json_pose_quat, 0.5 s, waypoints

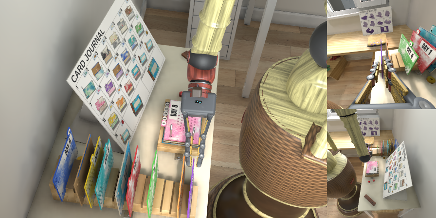R 260 322 902, -31 81 -51, 95 31 -9, 13. Camera 99 953 1876, 24 -59 -77, -90 -43 5
{"arm": {"position": [0.260, 0.322, 0.902], "rotation": [0.423, -0.528, -0.688, -0.261], "gripper": 0.013}}

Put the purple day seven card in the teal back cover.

{"arm": {"position": [0.259, 0.324, 0.900], "rotation": [0.422, -0.529, -0.687, -0.263], "gripper": 0.000}}
